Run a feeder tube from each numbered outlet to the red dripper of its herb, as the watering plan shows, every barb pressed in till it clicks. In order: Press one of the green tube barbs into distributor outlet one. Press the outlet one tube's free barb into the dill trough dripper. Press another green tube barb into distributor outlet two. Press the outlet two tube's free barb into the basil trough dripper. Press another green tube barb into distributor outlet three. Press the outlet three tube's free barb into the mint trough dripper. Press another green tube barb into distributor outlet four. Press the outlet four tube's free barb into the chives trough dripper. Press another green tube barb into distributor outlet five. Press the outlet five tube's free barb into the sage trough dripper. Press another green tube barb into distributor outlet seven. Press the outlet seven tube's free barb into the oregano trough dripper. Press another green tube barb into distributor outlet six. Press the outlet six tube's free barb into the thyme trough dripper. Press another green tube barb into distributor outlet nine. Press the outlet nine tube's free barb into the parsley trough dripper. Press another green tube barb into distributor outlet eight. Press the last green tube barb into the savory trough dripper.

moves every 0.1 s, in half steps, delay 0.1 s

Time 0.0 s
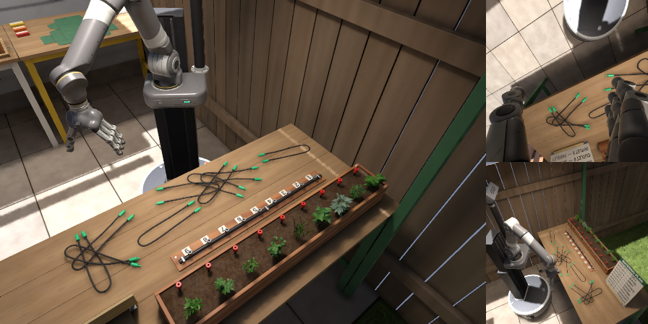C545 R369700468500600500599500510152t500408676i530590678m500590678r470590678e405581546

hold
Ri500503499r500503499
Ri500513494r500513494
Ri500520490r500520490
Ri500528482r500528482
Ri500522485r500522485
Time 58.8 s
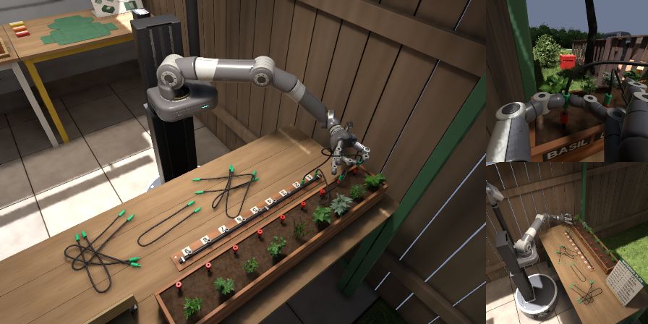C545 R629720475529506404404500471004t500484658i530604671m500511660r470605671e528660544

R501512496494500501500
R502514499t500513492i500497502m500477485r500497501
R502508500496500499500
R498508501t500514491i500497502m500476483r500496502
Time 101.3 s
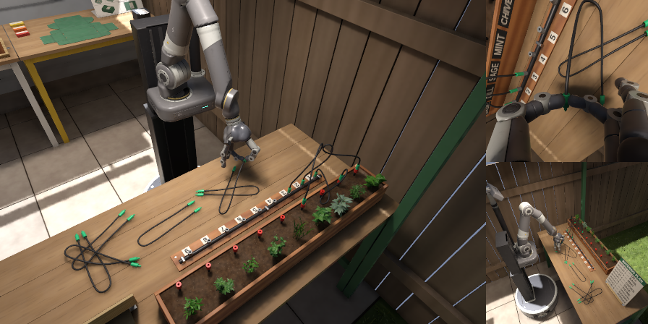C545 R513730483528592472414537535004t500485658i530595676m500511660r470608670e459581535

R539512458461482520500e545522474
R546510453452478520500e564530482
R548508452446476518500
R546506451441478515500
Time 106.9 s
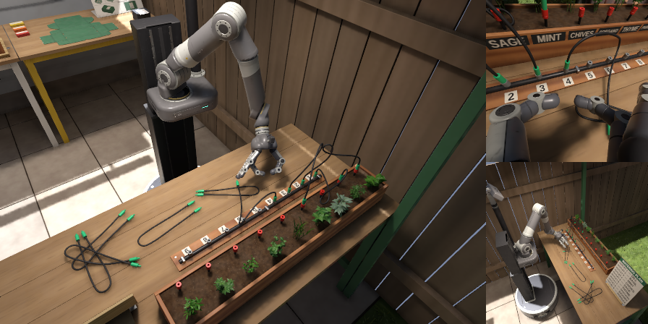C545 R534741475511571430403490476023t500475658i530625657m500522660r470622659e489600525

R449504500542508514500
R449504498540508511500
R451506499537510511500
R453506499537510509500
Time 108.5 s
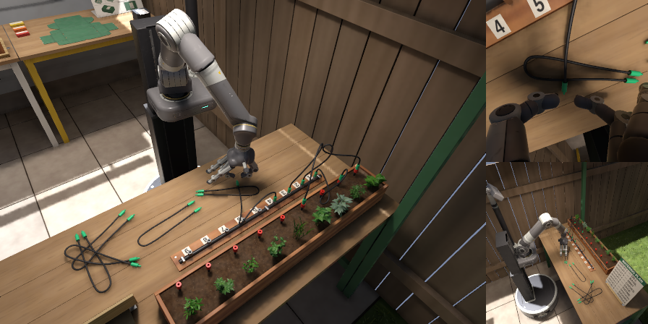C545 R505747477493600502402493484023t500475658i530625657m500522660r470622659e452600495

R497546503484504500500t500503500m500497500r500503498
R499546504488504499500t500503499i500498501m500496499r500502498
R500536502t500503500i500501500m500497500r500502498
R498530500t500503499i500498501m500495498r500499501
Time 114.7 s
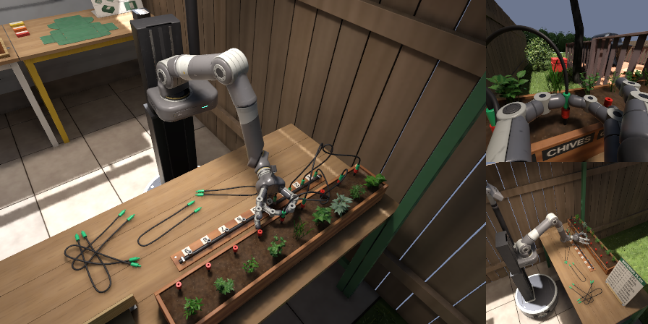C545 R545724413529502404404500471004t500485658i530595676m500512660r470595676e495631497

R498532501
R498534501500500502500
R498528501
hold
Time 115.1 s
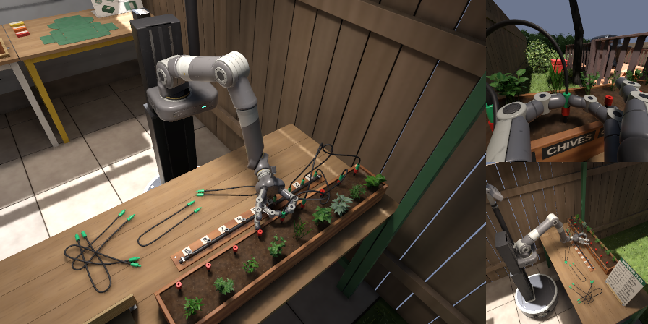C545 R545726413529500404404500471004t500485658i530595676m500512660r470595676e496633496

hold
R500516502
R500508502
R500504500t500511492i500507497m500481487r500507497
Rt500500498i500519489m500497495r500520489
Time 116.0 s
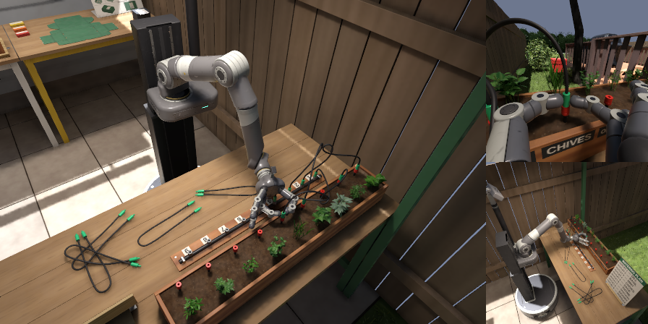C545 R545726413529502404404500471018t500478659i530620661m500519659r470620661e496632497

R494498515m500501500
R493490523500500500500
R492472527504500501500
R490454526509500504500t500499500
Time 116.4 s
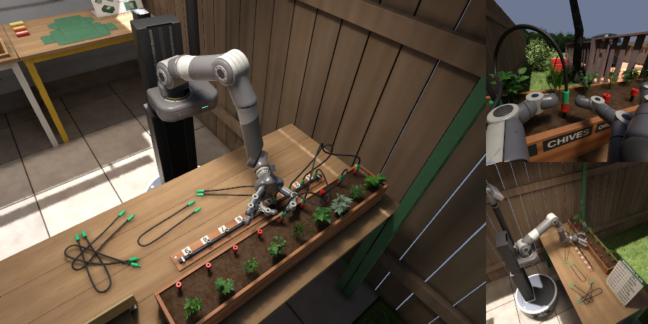C545 R544724416529503404404500471027t500473658i530624657m500522660r470624657e495627499

R484442533517500506500t500501500
R479436544525500508500
R471444563531500509500t500502500
R463456578535500510500t500502500
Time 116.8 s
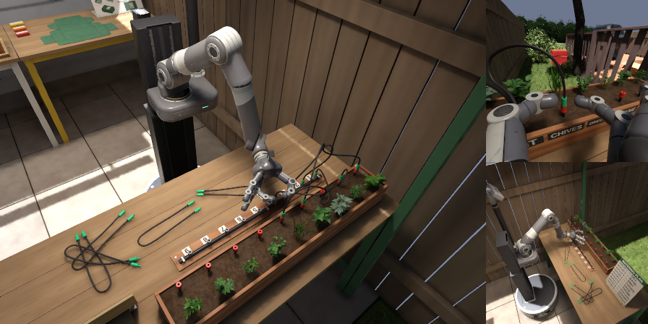C545 R540712425528518406404500471026t500473658i530624656m500522660r470625657e483605509

R459470589538502511500t500502500
R453484594542500514500
R450504575535490516500
R446524545527478517500
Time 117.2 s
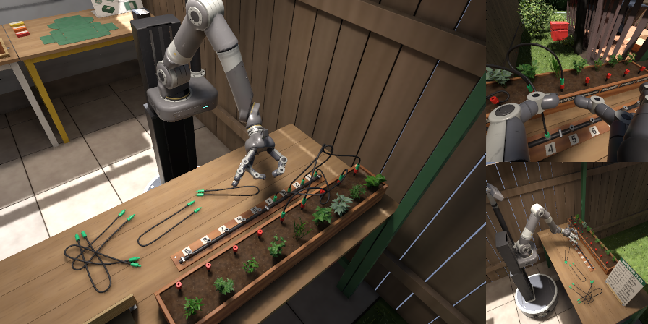C545 R530707445527546415405499469024t500475658i530625656m500522660r470625657e467587524

R445538526528468521500
R440542521531460528500
R435544522530456532500
R433548521529456533500
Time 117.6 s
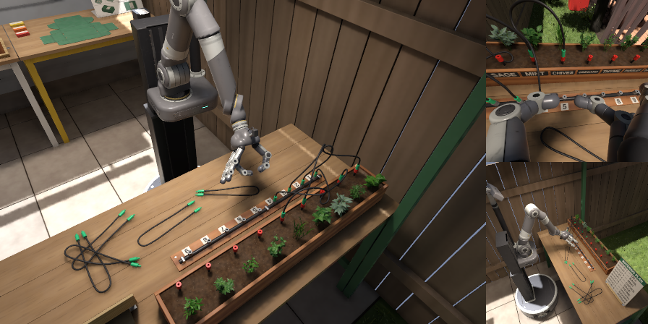C545 R518716452536567435417491445024t500475658i530625656m500522660r470625657e454582526

R431552521527458535500
R428552520524458536500
R425554522522456536500
R427554522519454535500
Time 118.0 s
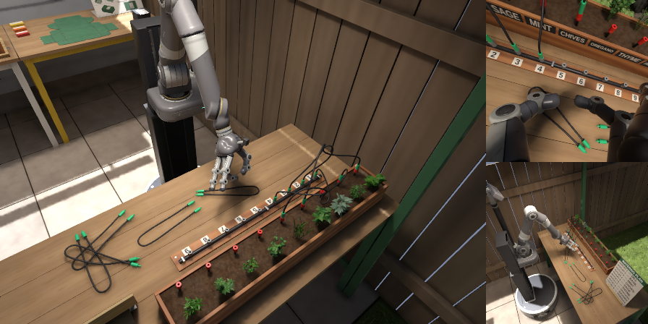C545 R502727458533586460443485420024t500475658i530625656m500522660r470625657e446583521

R431554521516454537500
R437552524514454536500
R445550524512454536500
R452544522508454535500
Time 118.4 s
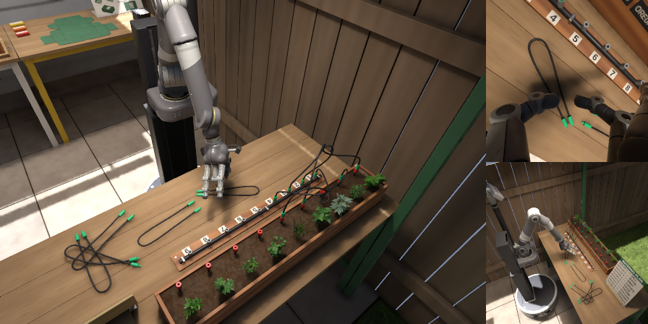C545 R487740464519596480480484403024t500475658i530625656m500522660r470625657e447586514

R458544521505456530500
R467542519504462526500
R479536511502476517500
R490528506501488506500
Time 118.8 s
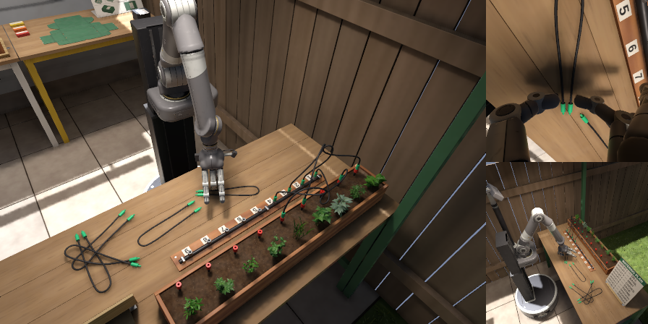C545 R478749468503599488514487402024t500475658i530625656m500522660r470625657e456590510

R495516503
hold
hold
hold
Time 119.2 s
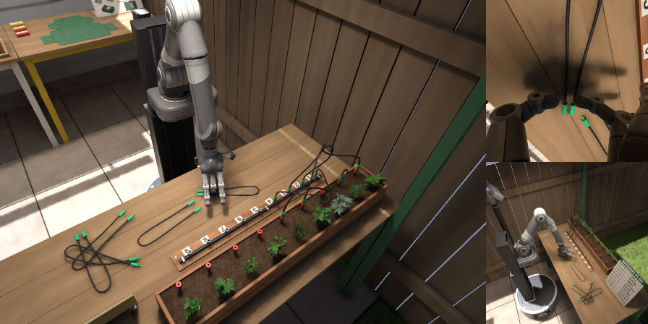C545 R478752469502599488517487402024t500475658i530625656m500522660r470625657e457592509

R496506499502492500500
R490512500502484500500
R485516501502482500500
R485518501504482501500
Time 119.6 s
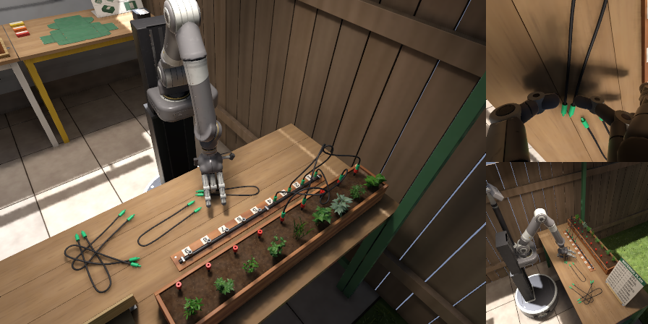C545 R476754469503599489525488404024t500475658i530625656m500522660r470625657e455593506

R492524500
R496532499500498500500
R500526500
R501514502
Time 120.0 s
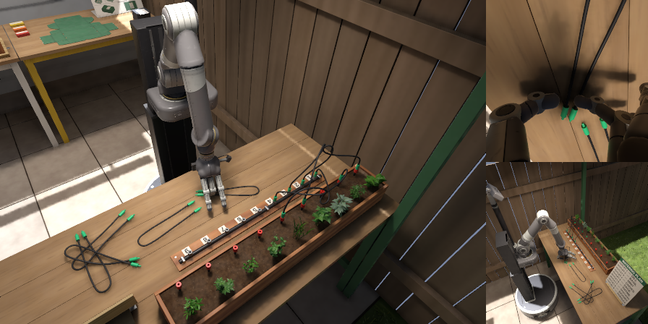C545 R475760469503600491531490406024t500475658i530625656m500522660r470625657e457597501

R495504511500500500500
R491502522
R491500531
R489500537
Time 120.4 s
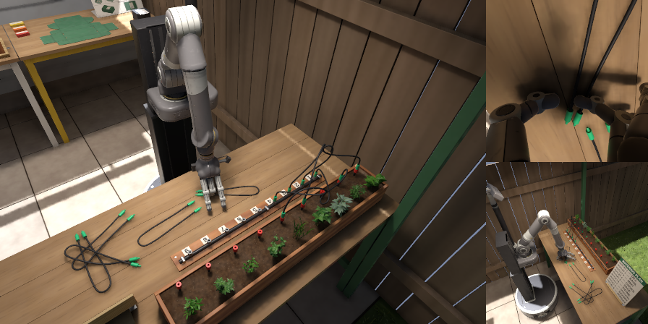C545 R473761472503600491531490406024t500475658i530625656m500522660r470625657e458597502

R487498538
R488496534
R494484519
R498470500
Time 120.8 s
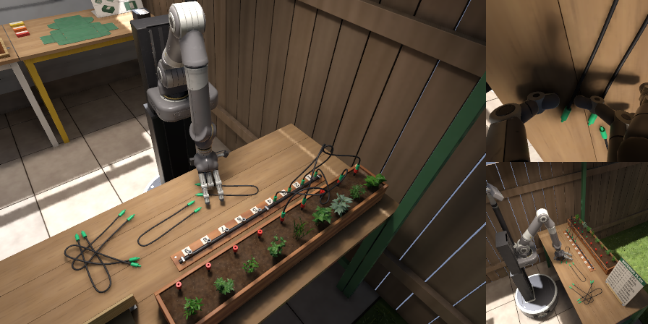C545 R471760480503599490531490406024t500475658i530625656m500522660r470625657e459594506

R487470487501510504500
R472476481501520506500
R468482480501522506500
R468482480501522506500
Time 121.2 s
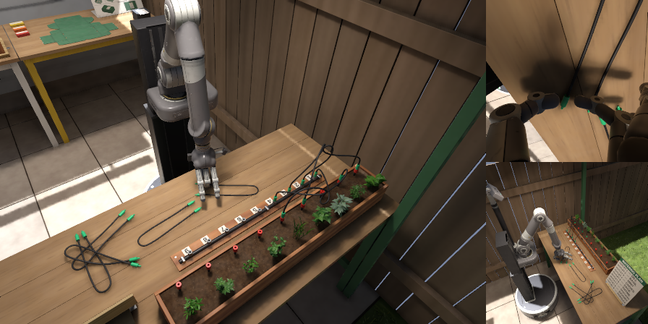C545 R467754477499600490522491403024t500475658i530625656m500522660r470625657e455590510

R480490489501514504500
R495496497
R500500500500500502500
hold
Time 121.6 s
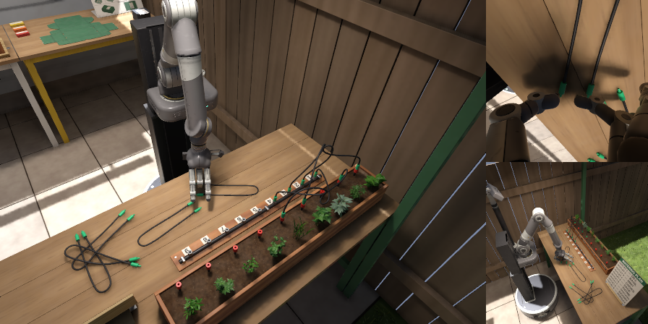C545 R463752475496600491514492401024t500475658i530625656m500522660r470625657e455590511

hold
R501502502500510498500
R503504505500520498500
R505504505500522498500
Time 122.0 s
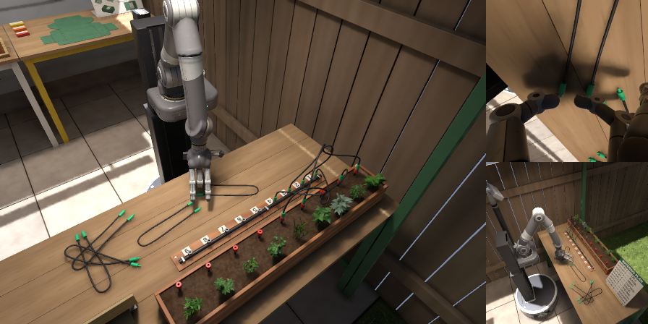C545 R464752475496600491509492401024t500475658i530625656m500522660r470625657e456590511

R506506508499520498500t500503500m500497500
R503518505499512498500t500502499i500499501m500496498r500498501
R500528502t500502500i500500501m500497500r500500499
R500530500t500503498i500499501m500495498r500499501
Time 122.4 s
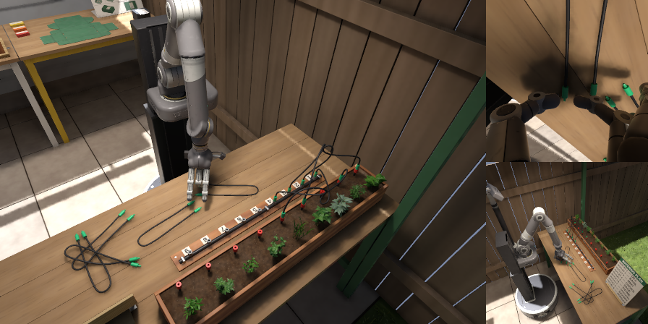C545 R464756477497600491497491400019t500477657i530624657m500519659r470623658e459592508

R500524500t500507497i500494505m500490496r500496504
R500516500500500500500t500504500i500499501m500497501r500501500
R500510500m500498502
Rt500502502m500499503
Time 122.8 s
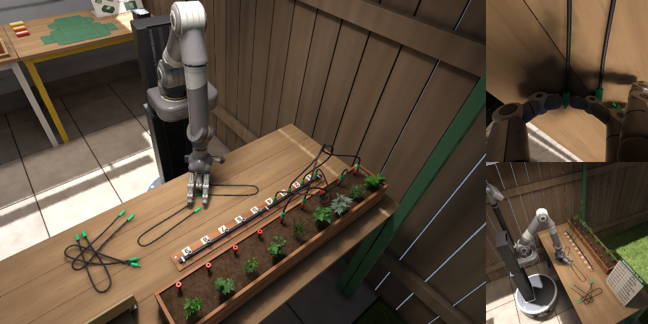C545 R464760476497600491497491400009t500481656i530619662m500513658r470623659e461596505

R500502500t500503501m500497501
Rt500504501m500496501
R500500500t500501500m500499500
Rt500502498i500499501m500496497r500498501
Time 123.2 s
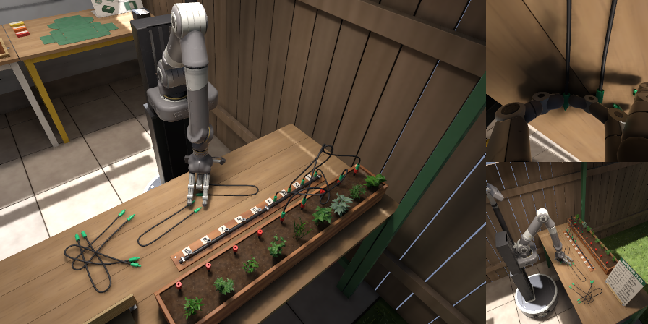C545 R464761476497600491497491400006t500483658i530624657m500512661r470625657e461596505

R500500500t500503498i500498502m500494496r500497502
R500494500i500497503m500494497r500497502
R500484500r500496504
R500472502t500504498i500497502m500494497r500496504
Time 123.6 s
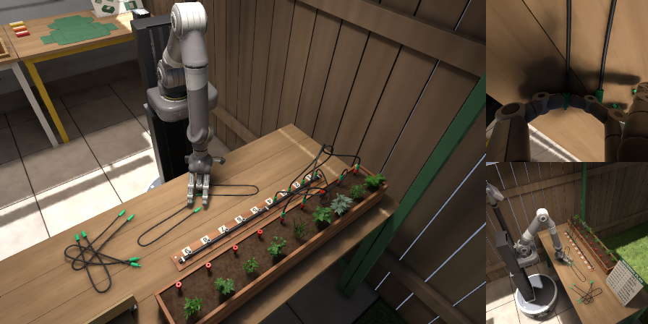C545 R465760476497600491497491400006t500483658i530622659m500512660r470621659e461594506

R500468500i500498502m500493496r500494505
R500478500t500505498i500497502m500492496r500498501
Ri500495504m500491496r500499501
Rt500506497i500496503m500491495r500497502
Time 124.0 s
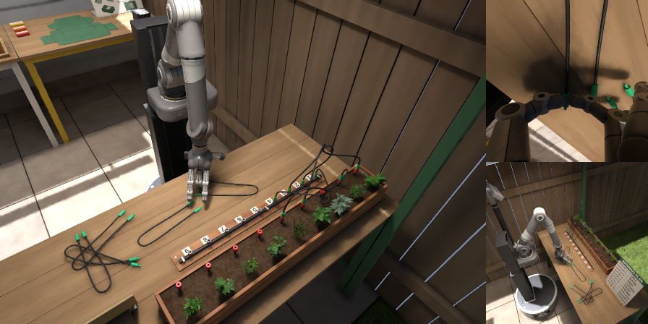C545 R465754477497600491497491400005t500483658i530619662m500512660r470617664e458591510

Ri500495503m500490494
R500494500t500507497i500496503m500489494r500498501
R510470500500502500500t500508496i500496503m500488493r500497502
R522440501500506500500
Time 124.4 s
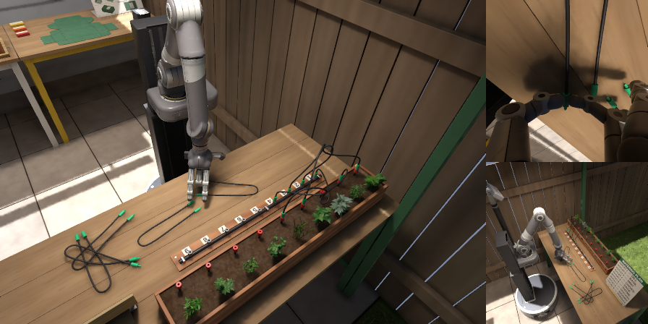C545 R465753477496600492497491400005t500484658i530613666m500512660r470614665e456589513

R533408501500510500500i500497502m500486492r500496503
R541388501500514500500
R543378502502520500500t500509495i500498501m500485491r500497502
R540374503502524500500t500510494i500497502m500484490
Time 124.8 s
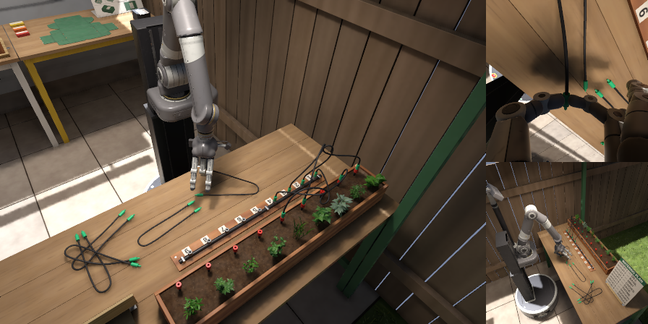C545 R472732477496600491487491401005t500484658i530610668m500512660r470610668e448579533

R536372502502528500500
R530372505502532500500t500511494i500497502m500482489r500497501
R523372507502534500500
R517370508500538498500t500512494i500498501m500481488r500497502
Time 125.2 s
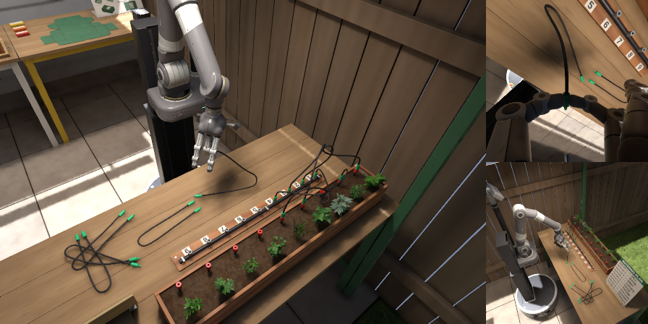C545 R480703478494600492465491407005t500484658i530607670m500512661r470607670e438574551

R512368509499544494500t500512493i500497501m500480487r500498502
R508368508498550491500
R506372508494554488500t500512493i500497501m500479486r500497502
R506376508493556488500t500513492i500498501m500478485r500498501e475504554
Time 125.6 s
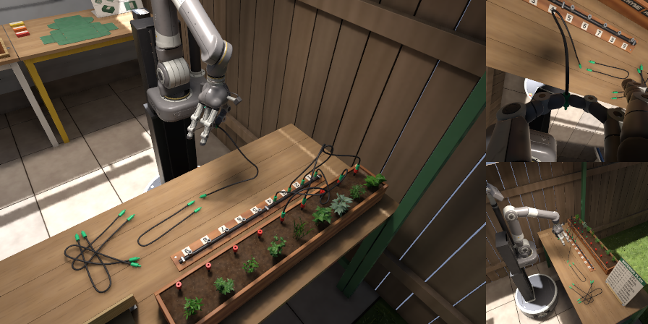C545 R482674480498600491434492425005t500484658i530604671m500512661r470605672e428574565

R504386507492558490500
R506400508492560490500t500514492i500498502m500477484r500498501
R508422508492560492500
R507444506493560494500t500515491i500497502m500475483r500497501
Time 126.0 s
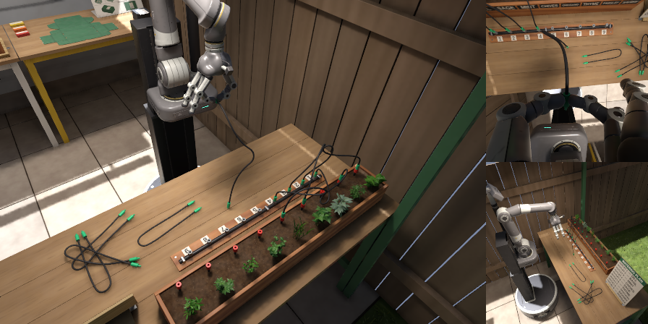C545 R483650482501599484408495462005t500484658i530602673m500512661r470603673e425575574

R511484505499558494500
R514522503506556491500t500515490i500497501m500474481r500497501
R512566501511556488500t500516490i500497501m500473481r500497502
R514598501514552485500
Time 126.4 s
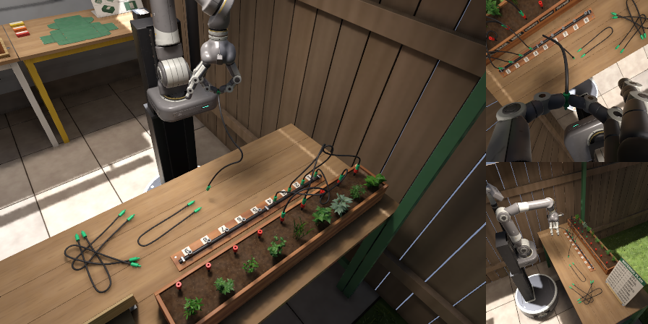C545 R486649483500599485400501507005t500484658i530599674m500512661r470599674e428575572

R514618501513548480500i500497501m500472479r500496502
R513628499511540478500
R511630498505528477500
R512628494499518477500
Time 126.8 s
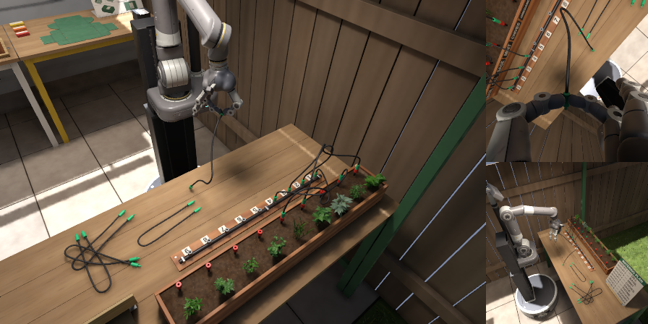C545 R489676483510599494409512540005t500484658i530596676m500512661r470595676e432574564

R512626493492510482500
R512624491487502485500
R515622489485500484500
R516616485483502486500
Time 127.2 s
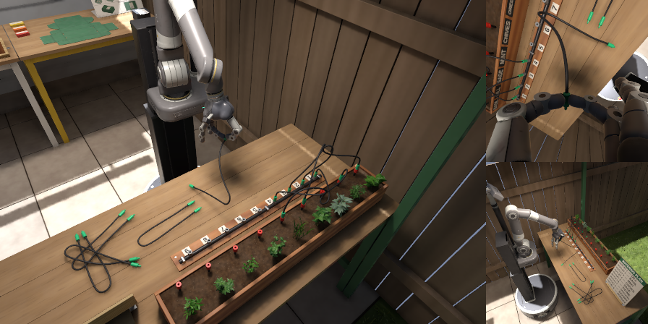C545 R493704481523597489414525545005t500484658i530595676m500512661r470595676e437574551

R517604481482502490500
R518588477481502494500
R519562474482502500500
R521540470483500504500
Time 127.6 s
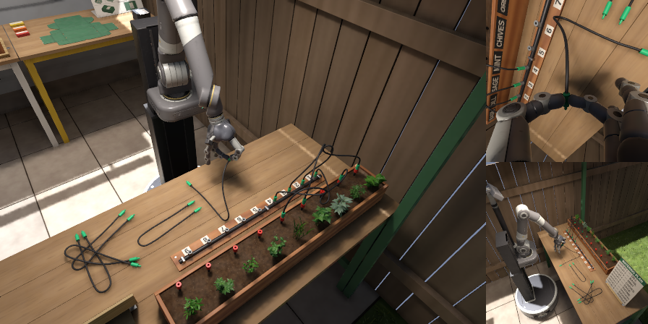C545 R497726477528593477417536544005t500484658i530595676m500512661r470595676e446578533

R526522469482496506500
R525514471481490510500
R524508469481486510500
R526506467479482511500
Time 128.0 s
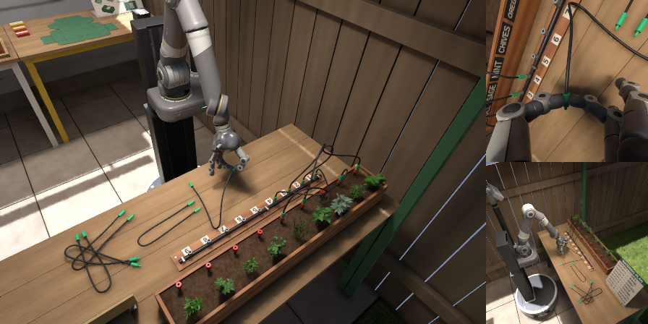C545 R502731470525591467413536535005t500484658i530595676m500512661r470595676e457582530

R533506456470474516500
R544508444461466518500e565526493
R545510441455464516500e559532477
R540510442452464513500
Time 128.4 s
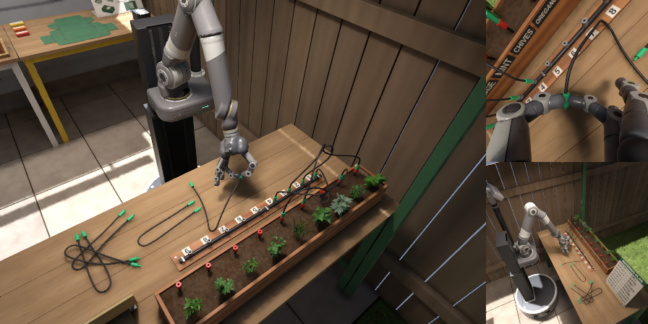C545 R510733459523584451405531507005t500484658i530595676m500512661r470595676e470587528

R541508448449466509500
R540508452448470504500
R535512457451476501500
R529514462451484499500
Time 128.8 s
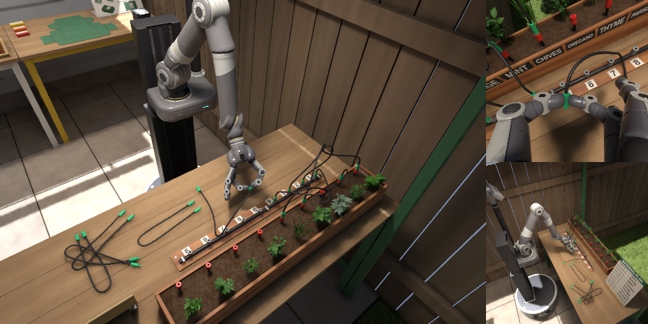C545 R519734447533563430406521474005t500484658i530595676m500512661r470595676e483598520

R526518467449494498500
R525524473449502498500
R521528480451508501500e602622501
R516530483452510501500
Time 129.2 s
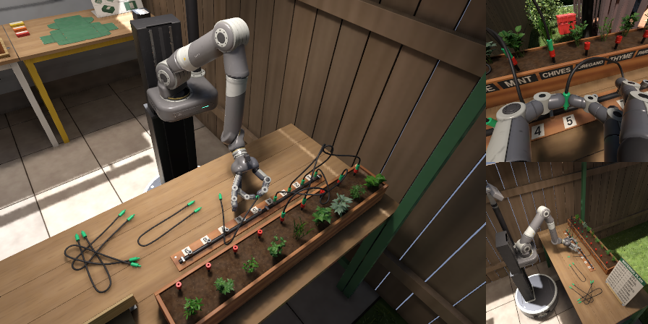C545 R524738439535535413407510466005t500484658i530595676m500512661r470595676e503620516

R511526490461510501500
R506520493471510501500
R503510497483506502500
hold
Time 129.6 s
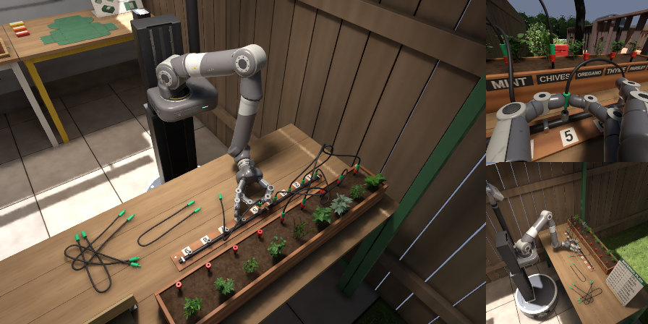C545 R527743437529512405404500471005t500484658i530595676m500512661r470595676e514637518

hold
hold
hold
hold
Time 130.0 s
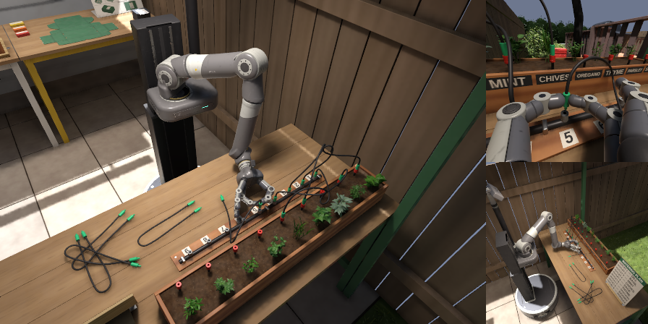C545 R527743437529511405404500471005t500484658i530595676m500512661r470595676e514638518

hold
R500506500498500500500
R500512500
R502512500498500500500
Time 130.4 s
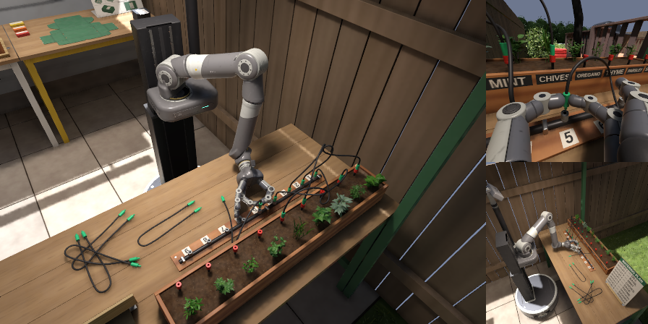C545 R527744437529510405404499471005t500484658i530595676m500512661r470595676e515640518

R500508500
R500510500498500500500
R500510500
R499512504496500499500
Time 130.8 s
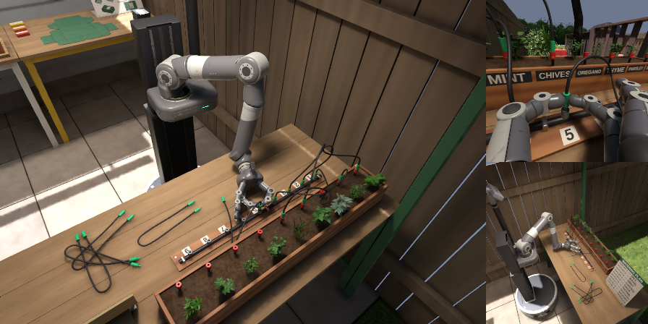C545 R527746437529509405404499471005t500484658i530595676m500512661r470595676e516643518

R499516504494500499500
R499522504494500499500
R497524503
R497528503500500500500t500517489i500499501m500473481r500499500
